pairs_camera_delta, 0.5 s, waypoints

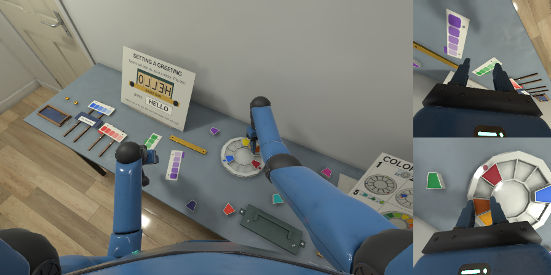R 235 53 923, 11 80 59, -96 24 -15, 36. L -236 94 820, -2 20 98, -99 10 -4, 53. Base. Head 0 57. Camera 848, 0 -54 -84

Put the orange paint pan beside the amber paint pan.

R: position x=+0 y=+6 z=+9 rotation rx=+0.2 ry=+0.2 rz=+0.4 grip=-10 | L: position x=+0 y=+0 z=+0 | base forward=+0 left=+0 turn_left=+0.0 | head pan=+0.1 tilt=+0.0
